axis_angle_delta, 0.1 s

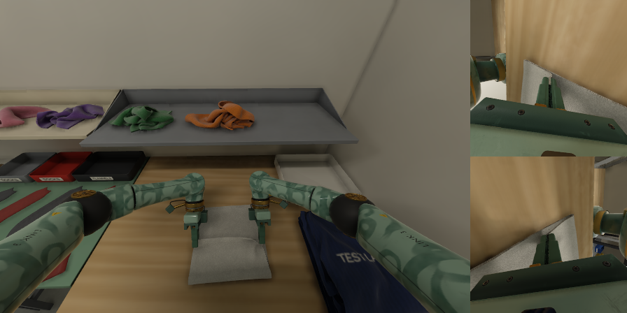R 379 -99 31, -64 -3 -77, -77 -3 64, 3. L 366 143 35, -64 -2 -77, 77 2 -64, 3. Base. Head 0 40. Camera 133 0 640, 76 0 -64, 0 -100 0

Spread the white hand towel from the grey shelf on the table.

right position: 0.5 -0.4 -0.1; rotation: 0.00 1.00 0.00 1.0; gripper: 0.2
left position: 0.1 0.1 -0.3; rotation: 0.00 1.00 0.00 1.0; gripper: 0.0
base: 0.0 0.0 0.0
